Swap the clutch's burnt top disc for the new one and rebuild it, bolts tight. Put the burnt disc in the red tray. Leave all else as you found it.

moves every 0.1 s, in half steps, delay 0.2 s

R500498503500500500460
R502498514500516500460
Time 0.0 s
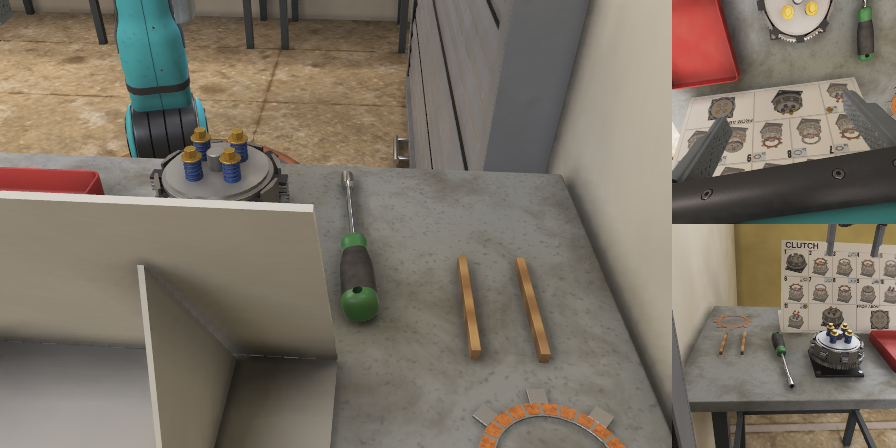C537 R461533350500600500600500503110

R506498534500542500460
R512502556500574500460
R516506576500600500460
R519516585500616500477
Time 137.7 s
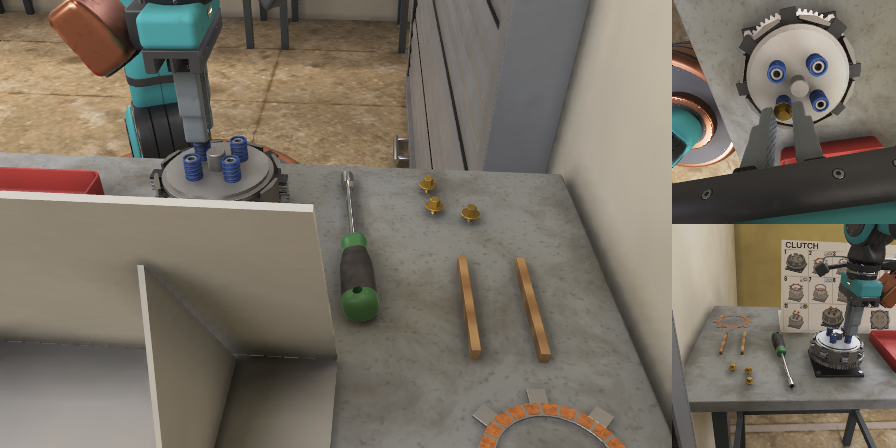C537 R468571381500600500500500400017

R500498503500474500500
R498498501500426500500
R498498501500392500500
R498498501500370500500
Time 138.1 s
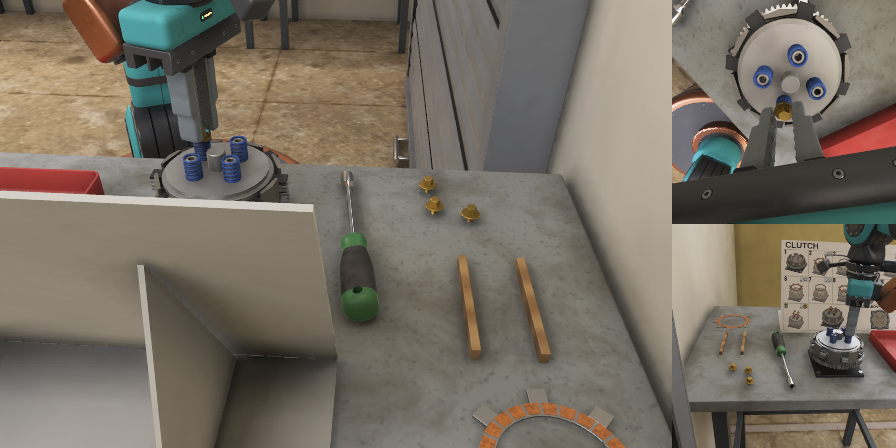C537 R468571382500600500465500406017

R498498501500362500500
R498498501500360500500
R498498501500358500500
R498498501500358500500
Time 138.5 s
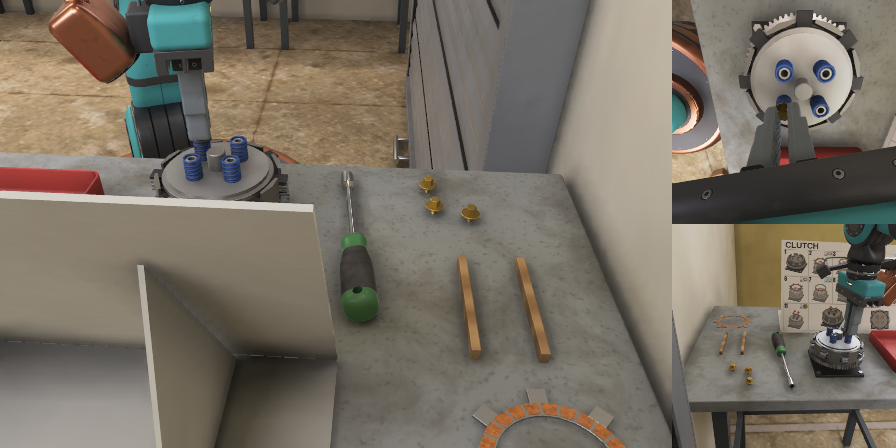C537 R468571381500600500527500404009

R498498501499358498500
R500498503499358498500
R500498503499358498500
R498498501500358500500
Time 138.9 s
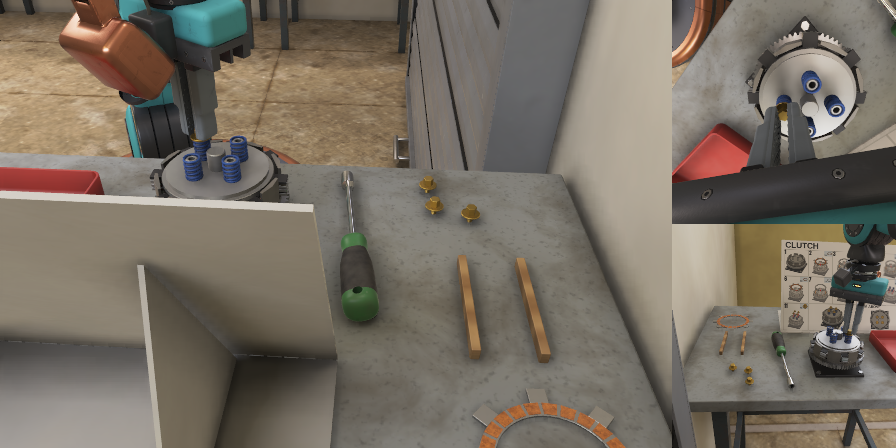C537 R468571381500600500581500442009

R498498501500356500500
R498498501500356500500
R498498501500358500500
R498498501500358500500
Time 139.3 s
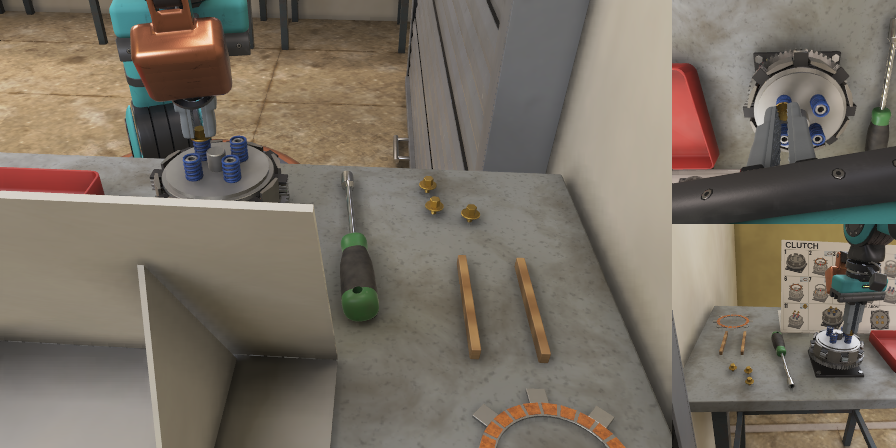C537 R468571381500600500597500525009

R498498501500358500500
R498498501500358500500
R498498501500358500500
R498498501500358500500
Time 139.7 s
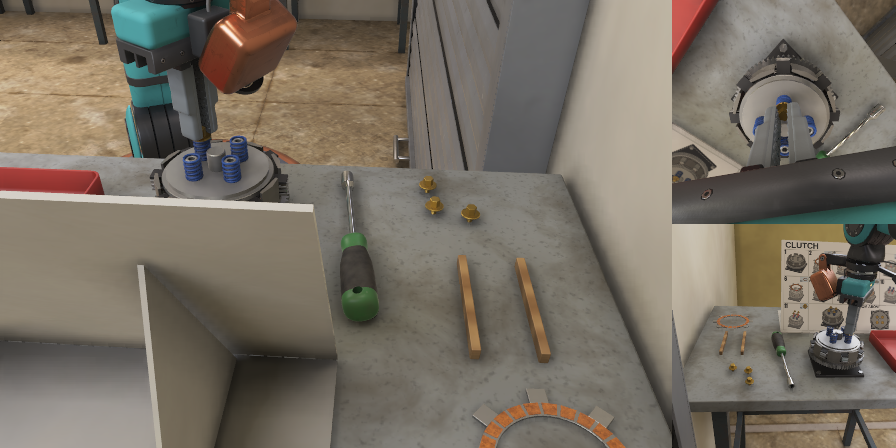C537 R468571381500600500551500586009

R498498501500358500500
R498498501500358500500
R498498501500356500500
R498498501500356500500
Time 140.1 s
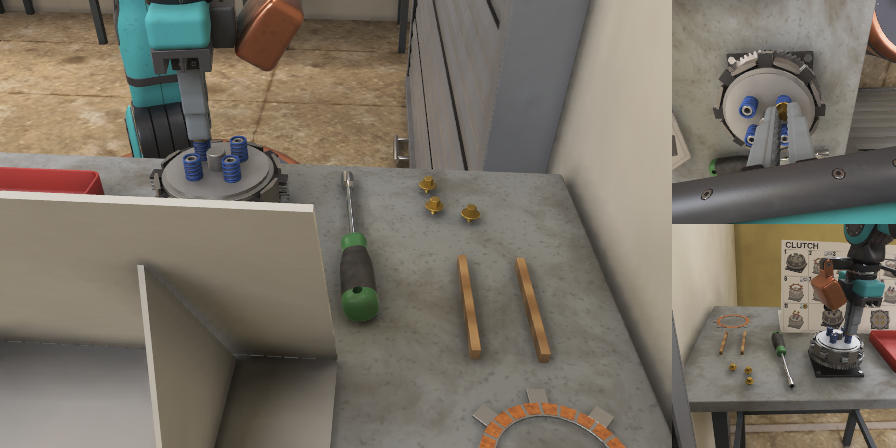C537 R468571381500600500486500599009

R498498501500358500500
R498498501500358500500
R498498501500364500500
R498498501498388501500
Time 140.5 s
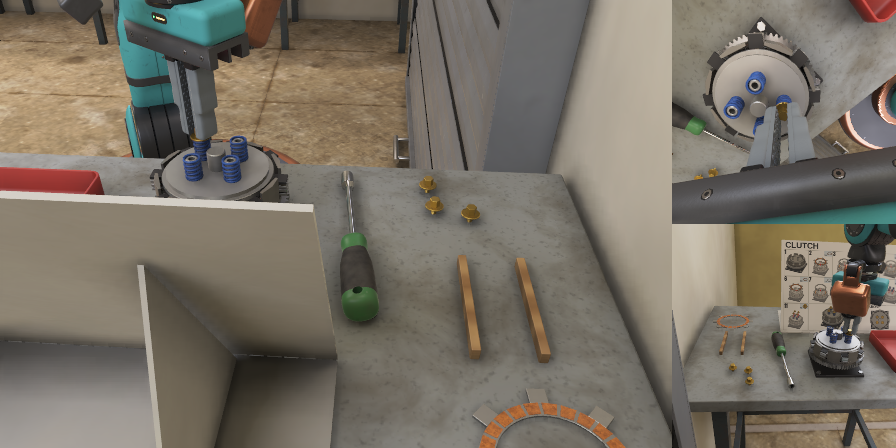C537 R468571381500600500415500553009

R498498501498422501500
R498498501498454501500
hold
hold
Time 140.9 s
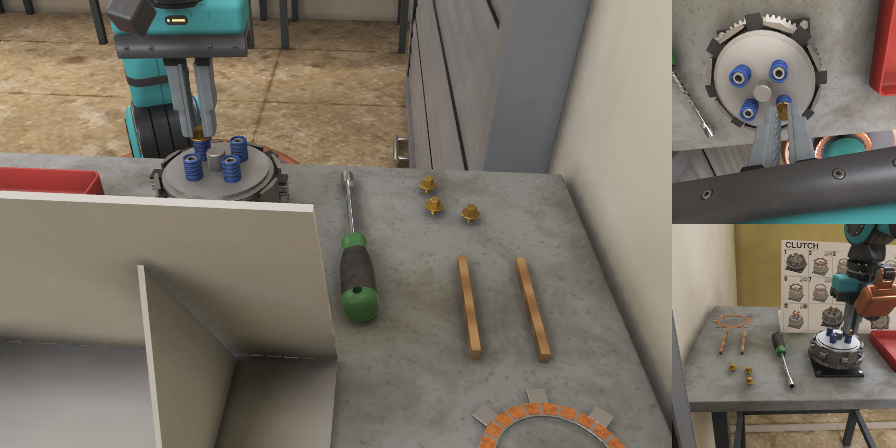C537 R468571381500600500400500491009

R498498501500498500500
hold
hold
R498498501500524500510
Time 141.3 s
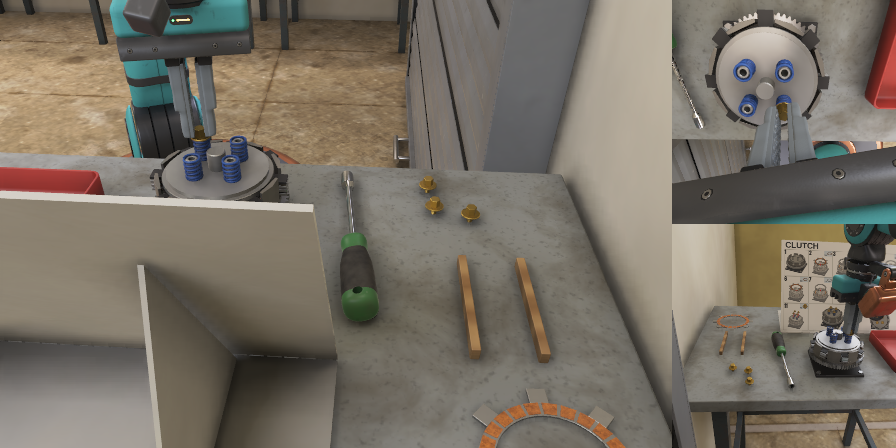C537 R468571381500600500402500482009

R498498501500550500508
R498498501500588500500
R500496503500616500500
R500496503500636500500
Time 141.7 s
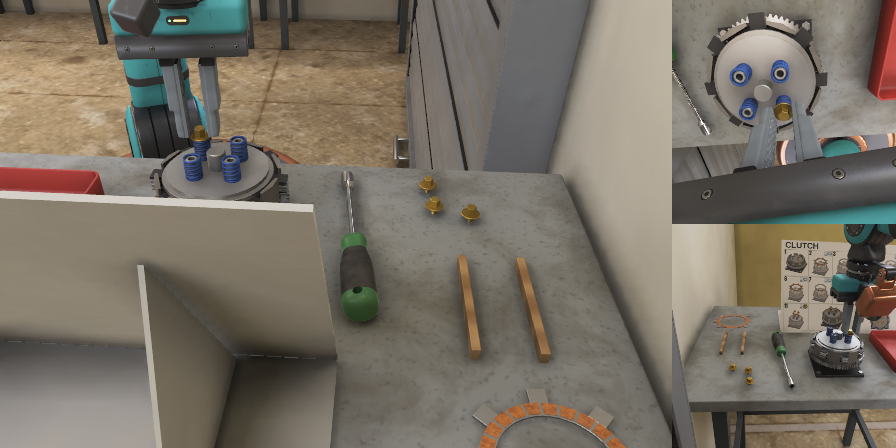C537 R468571381500600500400500497017

R500498503500644500500
R498498501500648500500
R498498501500650500500
R498498501499650498500
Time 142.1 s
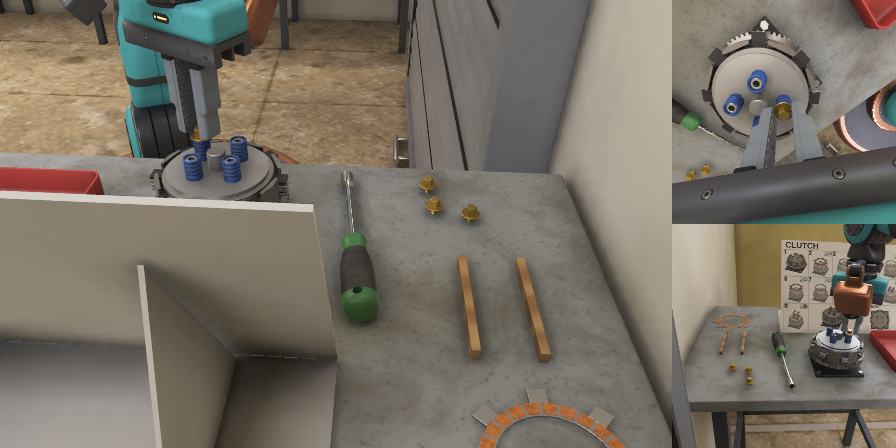C537 R468571381500600500423500564017

R498498501499650498500
R500498503499650498500
R500498503500652500500
R500498503500652500500
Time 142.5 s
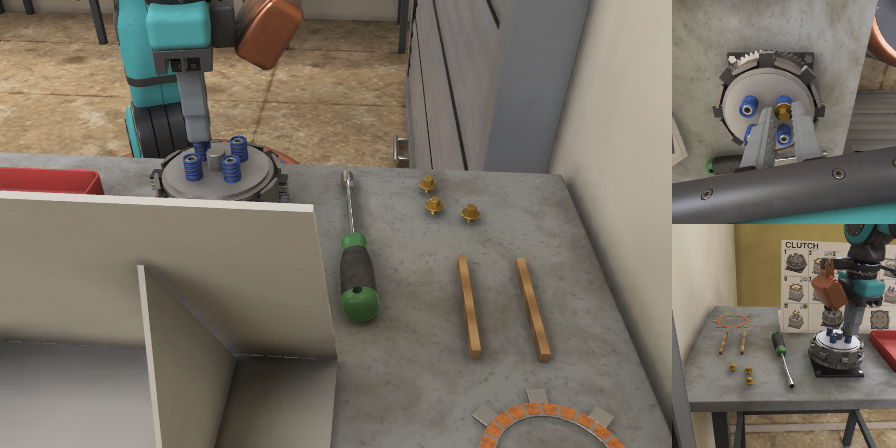C537 R468571381500600500484500599017

R498498501500650500500
R498498501500650500500
R498496501500650500500
R500496503500650500500
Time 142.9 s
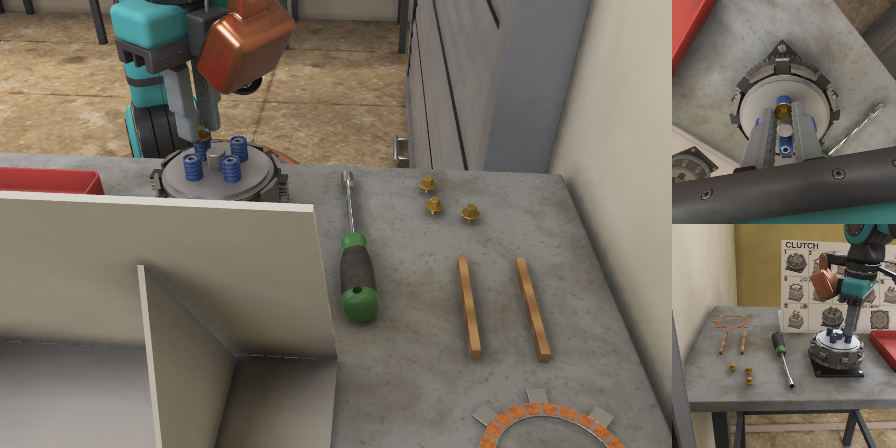C537 R468571381500600500569500572017

R500498503498650501500
R500498503498650501500
R498498501500650500500
R498498501500650500500
